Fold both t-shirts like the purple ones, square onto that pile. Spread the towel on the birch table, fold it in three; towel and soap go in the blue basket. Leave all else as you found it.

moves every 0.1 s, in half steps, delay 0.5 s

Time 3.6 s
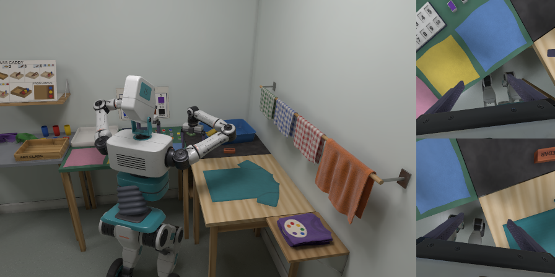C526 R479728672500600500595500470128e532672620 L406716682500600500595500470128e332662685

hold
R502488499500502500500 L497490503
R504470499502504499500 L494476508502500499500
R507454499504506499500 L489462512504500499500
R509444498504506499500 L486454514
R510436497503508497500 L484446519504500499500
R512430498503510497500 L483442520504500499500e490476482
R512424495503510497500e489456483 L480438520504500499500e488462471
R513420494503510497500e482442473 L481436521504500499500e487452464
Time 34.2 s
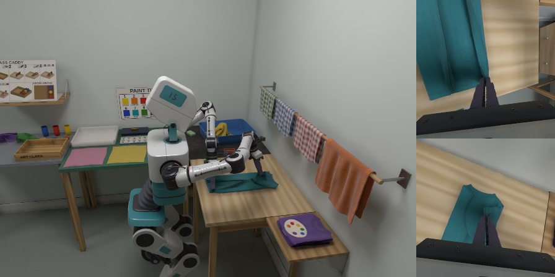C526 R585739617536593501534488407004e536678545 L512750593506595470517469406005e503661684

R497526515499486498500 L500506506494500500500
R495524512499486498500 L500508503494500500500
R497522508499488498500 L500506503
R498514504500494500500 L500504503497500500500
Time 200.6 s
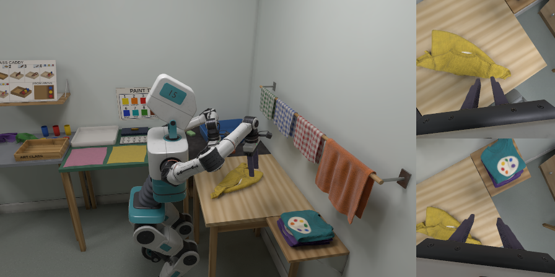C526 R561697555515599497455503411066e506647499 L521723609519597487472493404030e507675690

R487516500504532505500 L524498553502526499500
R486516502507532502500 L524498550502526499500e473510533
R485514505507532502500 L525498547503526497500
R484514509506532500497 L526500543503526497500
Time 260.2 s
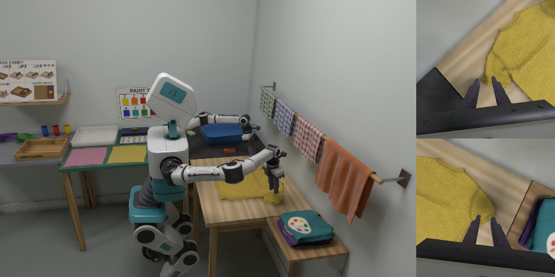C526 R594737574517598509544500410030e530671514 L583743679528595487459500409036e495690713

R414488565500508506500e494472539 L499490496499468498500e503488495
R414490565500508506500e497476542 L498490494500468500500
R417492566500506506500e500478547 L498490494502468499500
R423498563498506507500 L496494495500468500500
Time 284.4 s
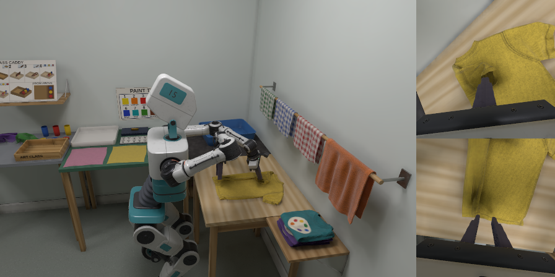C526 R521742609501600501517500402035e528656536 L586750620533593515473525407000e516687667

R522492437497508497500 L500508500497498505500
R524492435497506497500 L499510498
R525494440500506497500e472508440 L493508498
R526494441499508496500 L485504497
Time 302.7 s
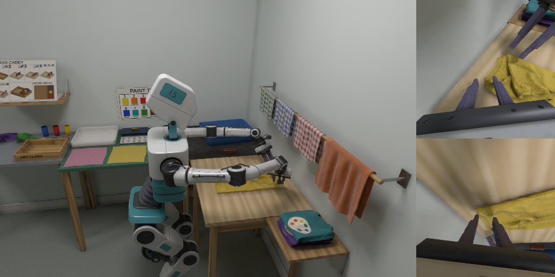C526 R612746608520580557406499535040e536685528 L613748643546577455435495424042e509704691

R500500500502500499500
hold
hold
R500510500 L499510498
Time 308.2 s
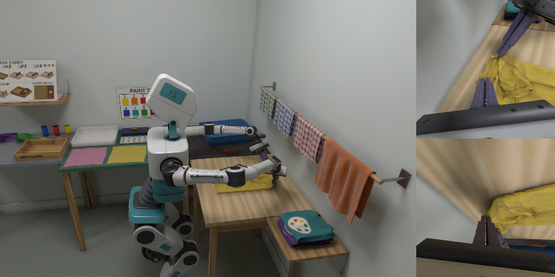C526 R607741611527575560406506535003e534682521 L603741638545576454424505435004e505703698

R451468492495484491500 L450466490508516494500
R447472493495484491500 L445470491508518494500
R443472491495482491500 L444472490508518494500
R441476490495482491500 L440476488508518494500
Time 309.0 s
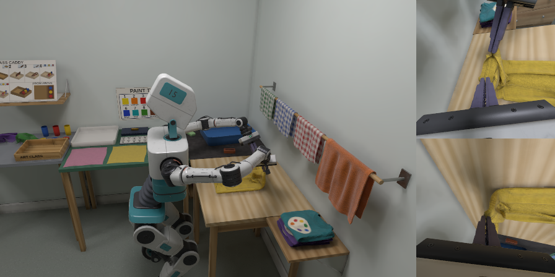C526 R588726608524576560403521512003e527671508 L584726634543577452413520455004e498697709

R434496488495484494500 L434496488506516495500
R436500489496484495500 L436502489506516498500
R434506490495484497500 L436506489504516499500
R437510491496484498500 L436510489504516499500
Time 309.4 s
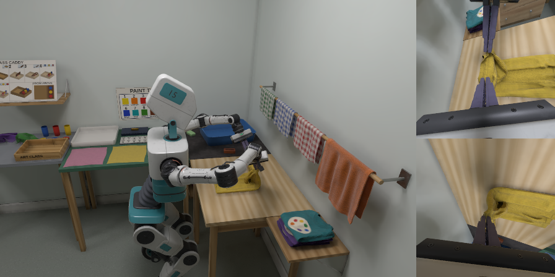C526 R574721606521577561404528498003e522668501 L570721632541577451409528468004e493695715

R438512489497484497500e483498480 L437512491506516498500
R440518488497484497500e484500482 L440518488504516499500
R441522490496484495500 L441522490504514499500
R445526491495486497500 L445526491504514499500
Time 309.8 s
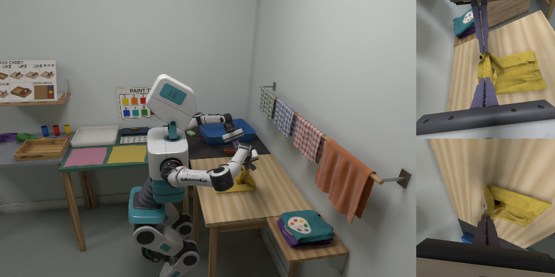C526 R559721604518577561407533486003e517667495 L555721629538578450407532481004e488695719

R448526492496486498500 L450526490504516499500
R454530492497486497500 L454530492504516499500
R457532492497486497500 L457532492504514499500
R462532493496486498500 L461532494504514499500
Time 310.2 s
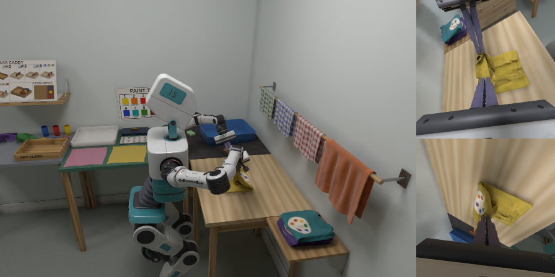C526 R546724601513578561410535474003e513668490 L542724627533579448407535492003e483696723

R465534493496486498500 L465534496504512499500
R468536493497486497500 L468534496504512499500
R471534493497488497500 L471534496504512499500
R475534495497490497500e501502502 L475534495504512499500
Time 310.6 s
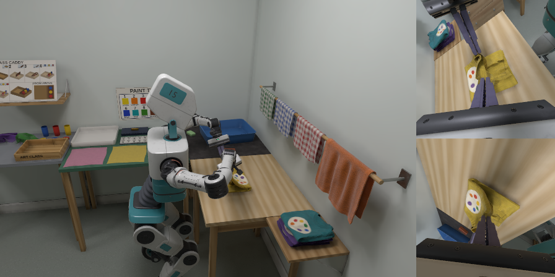C526 R535730600509580560414537464003e511670487 L531730625529580447407536504003e480698725

R479534497497490497500 L479534497503512497500
R482532497497488497500 L480532498503510497500e491506502
R485532497496490498500 L485532497504510499500
R489530496497492497500 L487530498504510499500
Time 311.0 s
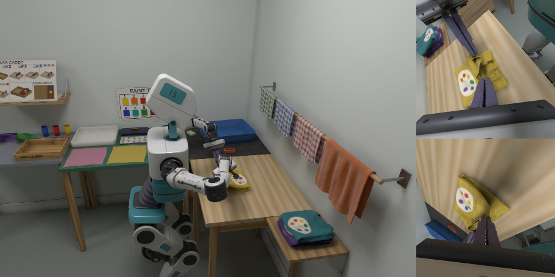C526 R527738598505581559419538455003e511673485 L523738624525581447408537514003e477701727

R490526498497492497500 L490526501502508499500
R493514498 L494514500502504499500
hold
L500500500
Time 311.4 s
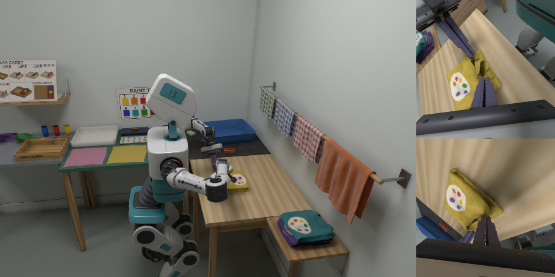C526 R523745598502582558424539448003e512675486 L518745624522582447410538522003e475703727

R500500500
hold
R500500500500498500500
R499500498 L498500501
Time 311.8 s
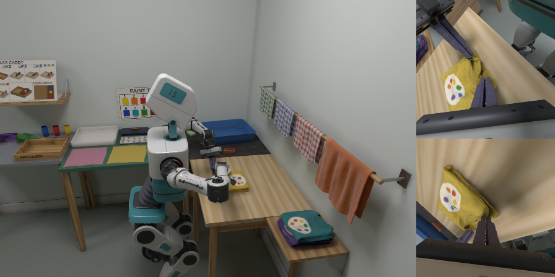C526 R521750597501583556427539444003e513676486 L517750623520583448412538527003e474705727

R496500495500500500510 L494500502500500500510
R494500492500500500509 L493500504500500500509
R495500494500500500515 L493500504500500500515
R495502494497500503500 L491502505501502502500
R492502491494502505500 L488502505502502506500
R490500488491502505500 L485502507505502509500
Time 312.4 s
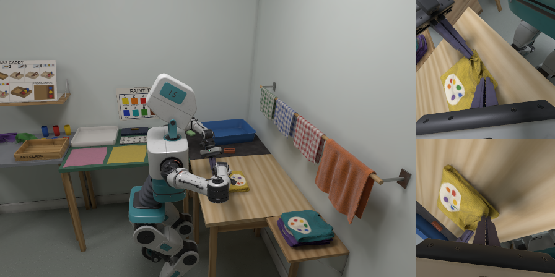C526 R521750597501583556427539444003e513676486 L517750624520583448412538527003e474705727

R486500486490500506500 L481500508506502510500
R484500485488500508500 L479498510508502512500
R484498482487502509507 L478498511510502515500
R484490482485502510500 L478490511509502516500
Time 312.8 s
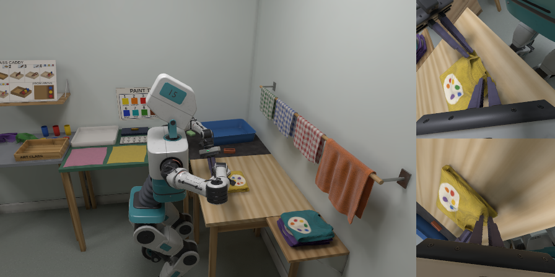C526 R519750596500583556427538443013e512677485 L515750624520583448412538527012e473705728

R484478485485502510505 L479478510509502516507
R488466489485502510500 L485466507510502515500
R494456492485502510505 L493456504510502515512
R499448498486502512500e505464525 L498448501507502515500
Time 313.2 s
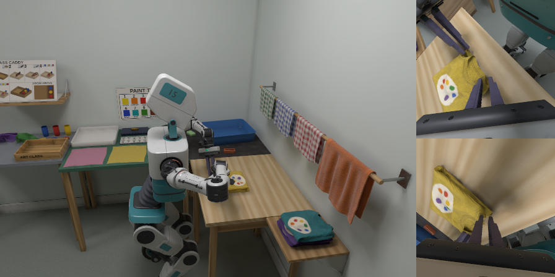C526 R516750593496587549425530442018e512675486 L511750626512587452409530530018e474704728

R501446504488500510500e506464529 L503446497506502513500
R502464506e504478520 L503464497
R501488502498500501500 L502486499503500503500
hold
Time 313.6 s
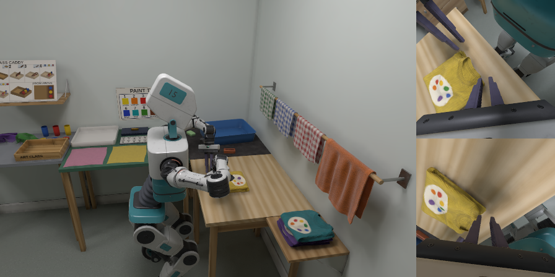C526 R513745589490591539422518440025e513670489 L507745628501591458407517533020e479700725

hold
hold
hold
R507498505497506500505 L499498511500498500500e489494509
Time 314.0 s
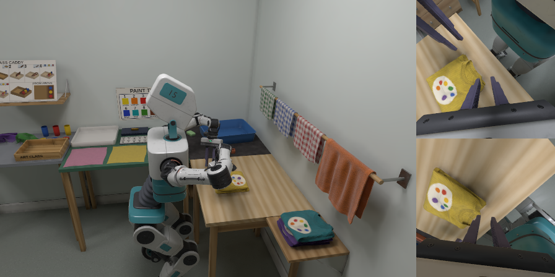C526 R513735589485594532420507440030e514663494 L507735628493592462406507535030e486695721

R512496511494514500513 L498494523500496500503e476492518
R514496517493518501500 L498490531501494502500
R516496518493520501513 L497490534501494502500
R518494519493522498500 L500488537501492502500
R518496519492524499511 L500486540503492503500
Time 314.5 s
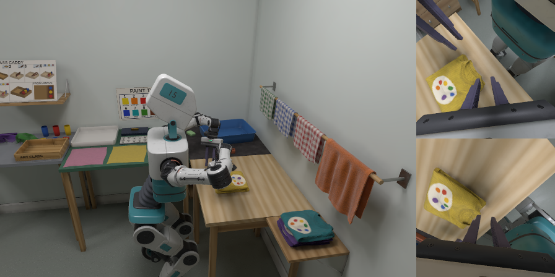C526 R513735589485594532420507440030e514664494 L507735628492593463406506534030e486694721

R520496520492526499500 L501484541503492503500
R521498522492528499510 L501486541503492503504
R522498523490530498500 L502484540503490503500
R521498522489530499512 L505482540504490502500
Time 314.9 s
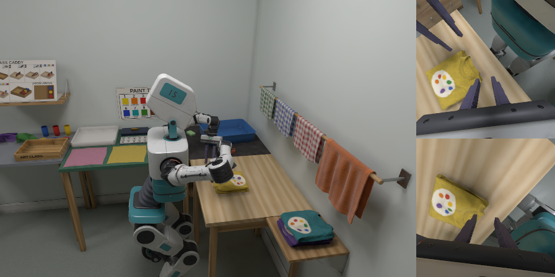C526 R516734592488595529413504450051e516659499 L506733634493593463405505531033e481693725

R521498522490530501500 L507482539504490502500
R524500522492530499509e499472548 L507482536503490503503
R522502520490532498500e496472551 L507482533503490503500
R521502522490532501506e499480548 L509480532501488502500
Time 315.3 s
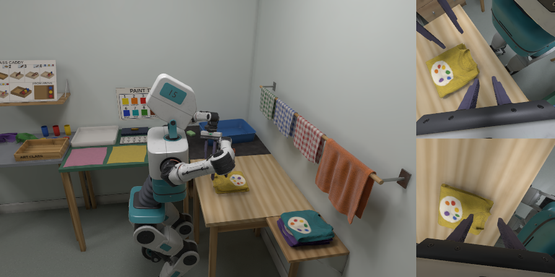C526 R521733597494597524405502468072e518654507 L506730643494593464403503524037e474692728

R521504522493532501500 L512478529500486500500
R520506520493532501506 L515478527500486500500
R518510519494532502500 L514480525500484500500
R518514519494530502506 L515480524500484500503
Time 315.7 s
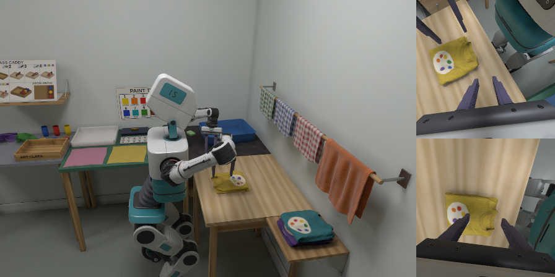C526 R526733602499599517400500491093e519648518 L508726652495594466401501517040e469691731

R518516519496530501500 L518480521500486500500
R516516518496528501505 L520480520500486500505
R514518517494526502500 L518482519500486500500
R514518514493526501504 L519482516500486500500
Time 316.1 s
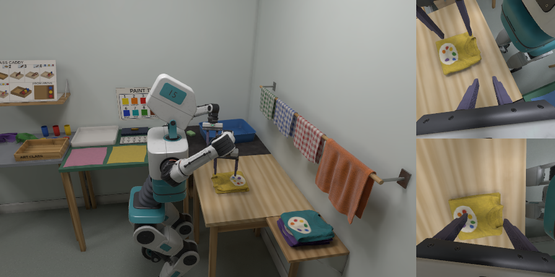C526 R530734606501599510401500516105e519644528 L510721658498594465400500507040e466690732

R513518512494524500500 L519482513500488500500e500490500
R512516511497522500504 L516484510499490498500e497488500
R511514509498518501500 L515488508499490498500
R508512509498514501500 L514488507500492500500
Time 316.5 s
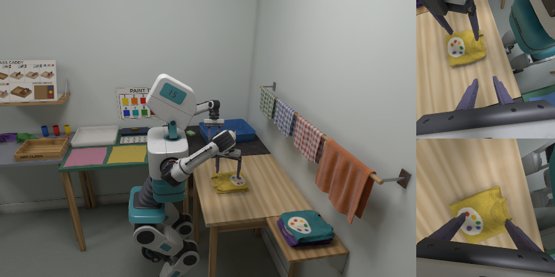C526 R534737610501600506408499538116e520644537 L514716663502594465400500495045e465689732

R505508506497510500500 L508492503
hold
hold
hold
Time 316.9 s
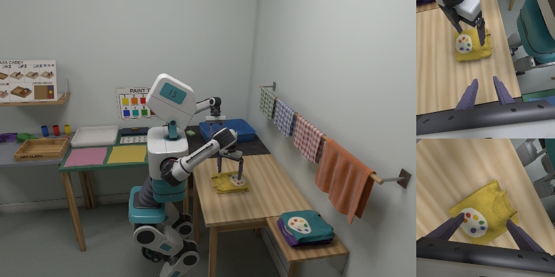C526 R537741613501600501417500555124e521645544 L518713666505593465401500486045e465686732

R500520500
R500540500
R500548500
R500544500e508512512
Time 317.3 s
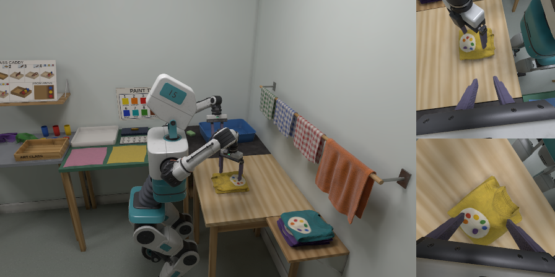C526 R538743614500600499421501561124e521646548 L520711667506593465402500482045e465686732

R500536500e503508510
R500522500
R499510498
R499506498
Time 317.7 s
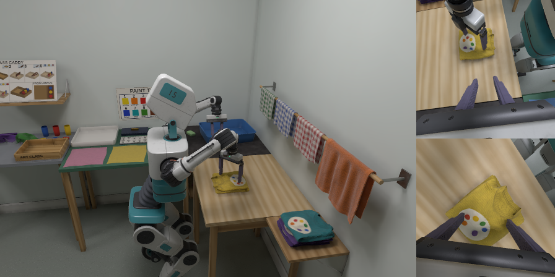C526 R538747614500600499421501561124e522648548 L520711667506593465402500482045e465686732

hold
hold
R500504494500490500500
R501504489500480500500
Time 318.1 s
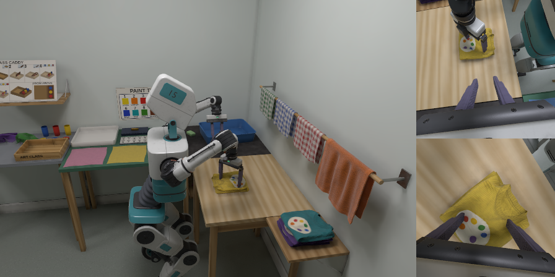C526 R538755614500600500421501561124e524650551 L520711667506593465402500482045e465686732

R501506486500478500500
R501506486500476500500
R501504486497474500500
R501504483497474500500
R501504483500474500500
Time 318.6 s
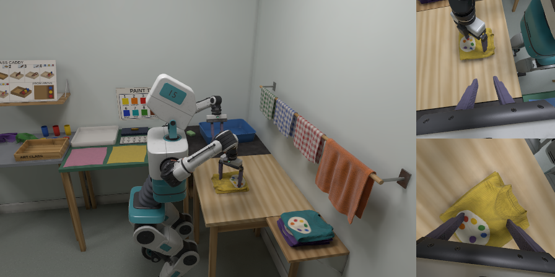C526 R538755614500600500418500557124e524651550 L520711667506593465402500483045e465686732

R501504483500472500500
R501506483499472498500
R501506483497472500500
R501504483498470501500
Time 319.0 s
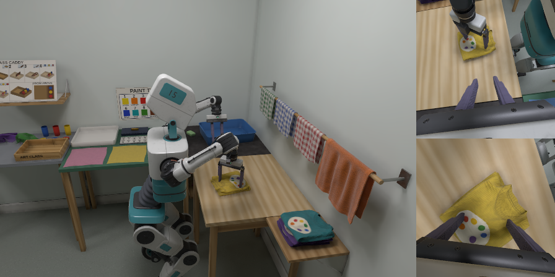C526 R539755611500600500409500542124e525652547 L520711667506593465402500483045e465686732

R503504482500470500500
R503504482499470498500
R501504483499468498500
R502506480500468500500e501502486
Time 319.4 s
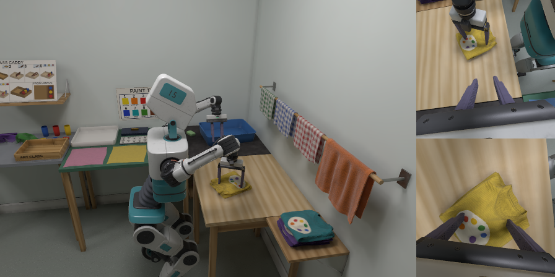C526 R539755608501600501403500523124e526653542 L520711667506593465402500483045e465686732

R502506480498468501500e501502486
R502504480497468500500e503508482
R502504480499468498500e503510479
R502504480500466500500e503508479
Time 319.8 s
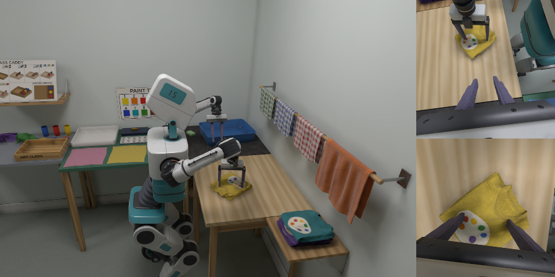C526 R539755605501600501400501501124e527654538 L520711667506593465402500483045e465686732

R502506480500466500500
R502506480499466498500
R502504480499466498500
R502504480500466500500
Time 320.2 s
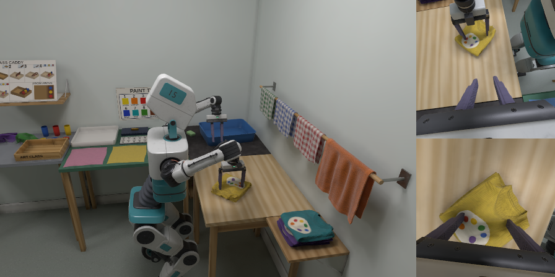C526 R539755601500600501402500478124e527655534 L520711667506593465402500482045e465686732

R503506479500466500500
R503506479497466500500
R502504480497464500500
R500504479500464500500
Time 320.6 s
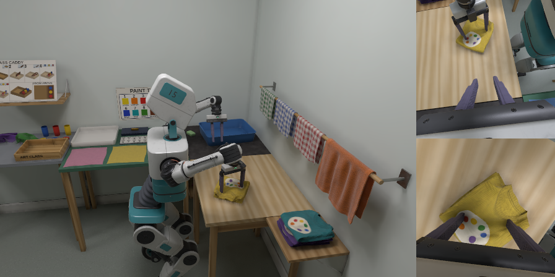C526 R540755597500600501411501455124e528657530 L520711667506593465402500483045e465686732

R502506477500466500500
R502506480500466500500e497504481
R502504480500464500500
R502504480500464500500
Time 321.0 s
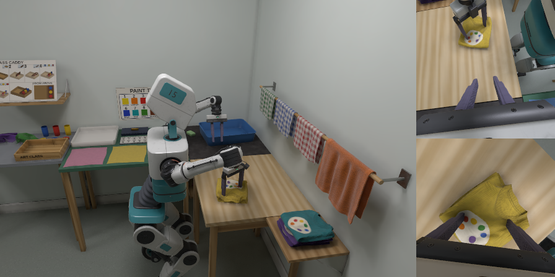C526 R540755594500600500425500434124e528659525 L520711667506593465402500483045e465686732

R503506479500466500500
R503504479499466498500
R500504479499466498500
R502506480500466500500
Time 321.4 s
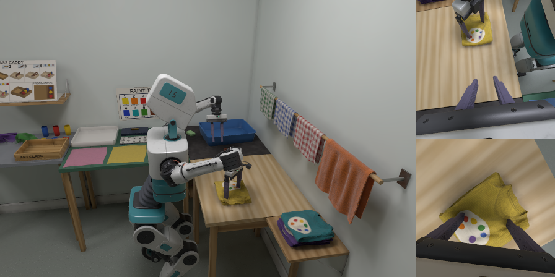C526 R540755590500600501444501417124e527660521 L520711667506593465402500483045e465686732

R502506480500466500500
R502504480500466500500
R502504480500466500500
R502506480500466500500e494504484
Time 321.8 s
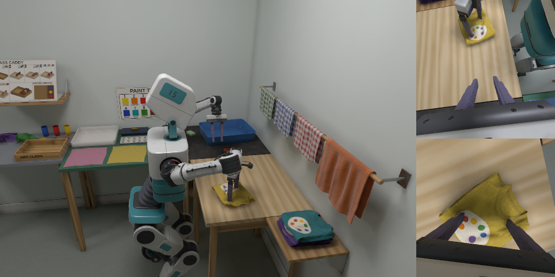C526 R541755586500600500467500405124e527662516 L520711667506593465402500483045e465686732

R502506480500466500500
R502504480500468500500
R502504480498468501500
R503506482498468501500
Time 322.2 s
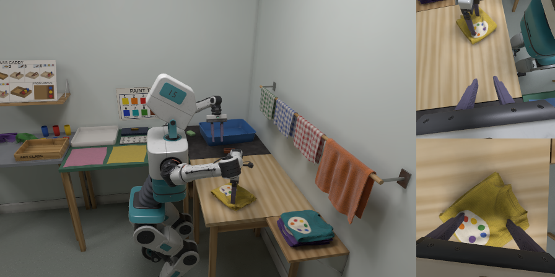C526 R541755582500600501492501400124e526664512 L520711667506593465402500483045e465686732

R503506482500468500500
R500504482500470500500
R501504483500470500500
R503506482500470500500
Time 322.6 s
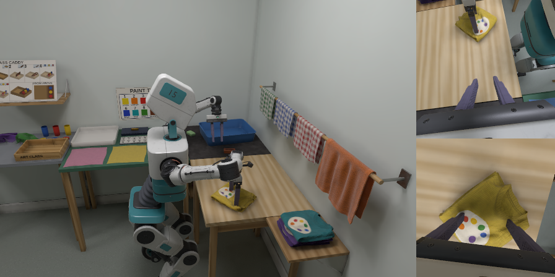C526 R541755578500600501516501401124e525665508 L520711667506593465402500483045e465686732

R503506482500472500500
R501504483498472501500e494504487
R501504483498472501500e494502490
R501506483498474501500e494504487
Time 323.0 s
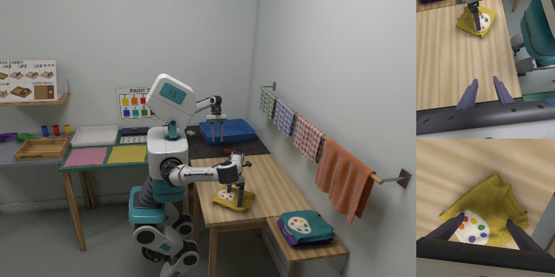C526 R541755575500600500538500407124e524667505 L520711667506593465402500483045e465686732

R500506484500474500500e494506487
R500504484500474500500
R503504485498476501500
R501506486498476501500
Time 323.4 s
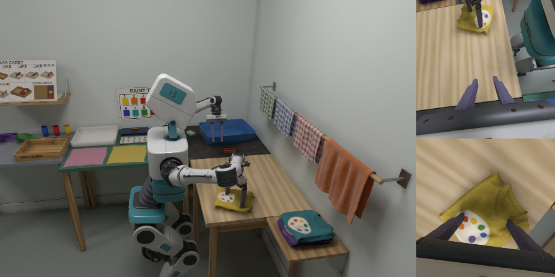C526 R542755571500600500557500418124e522668502 L520711667506593465402500483045e465686732

R501502486500478500500
R502490490
R502474496500496500490
R503448503503498497490
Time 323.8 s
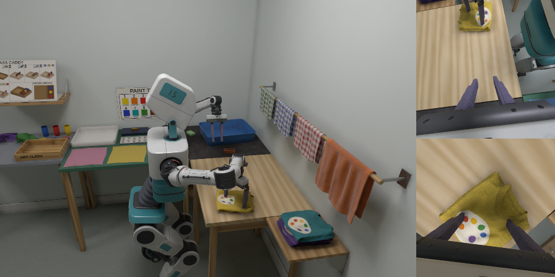C526 R542755568500600500571500430124e521669499 L520711667506593465402500483045e465686732

R505426506509498495490e474474482
R505416506512500492500 L500500500
R505412506511500491460
R505420506508500494460
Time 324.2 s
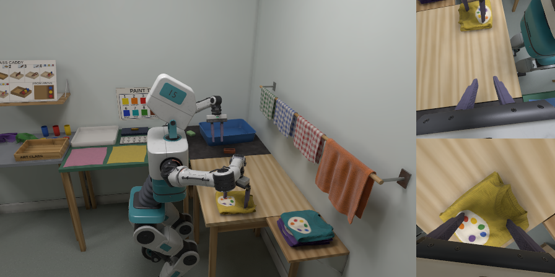C526 R542753566500600500579500438124e520670497 L520711667506593465402500483045e465686732

R505432506506500495460
R503460503
R500488500502500499477
hold
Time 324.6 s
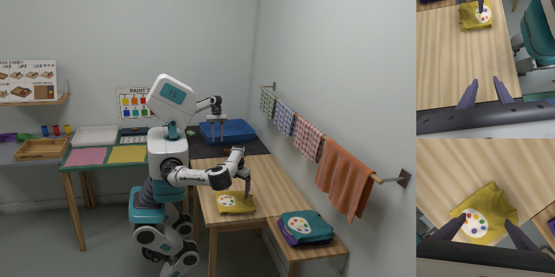C526 R543737568505600507579500439114e515665493 L520711667506593465402500483045e465686732

hold
hold
hold
B496500500
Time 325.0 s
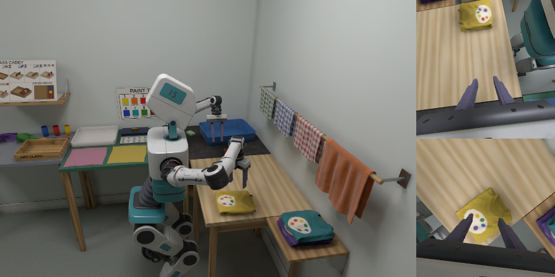C526 R544725568508599511579500439074e511663491 L520711667506593465402500483045e465686732

B484500500
B468500500
R494498500500500500500 B456500500
B452500500
B458500500
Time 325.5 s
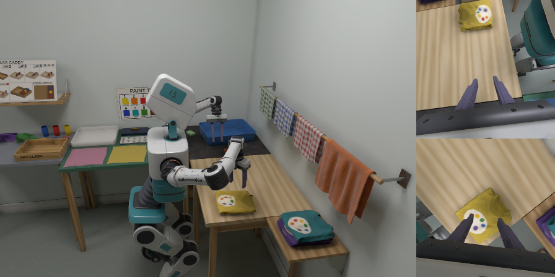C526 R544725568509599511579500439070e511663491 L520711667506593465402500483045e465686732

B470500500
B487500499
B499500497
B502500491
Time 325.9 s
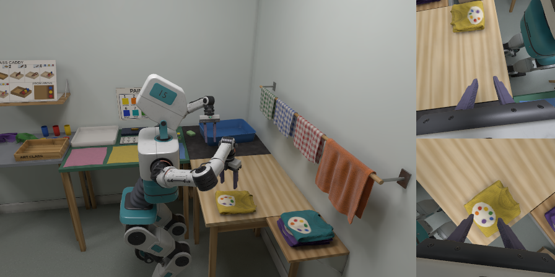C526 R529725566508599511579500439070e499663489 L505711665506593465402500483045e453686730

B501500484
B500500478
L502500499 B500500472
R502500499 B500500465
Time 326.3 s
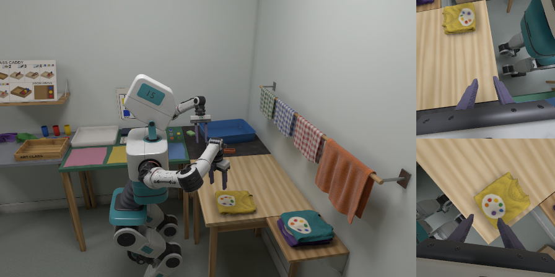C526 R518725564509599511579500439070e485663486 L494711663507593465402501483045e440686727

B500500459
B499500453
B499500448
B500500443
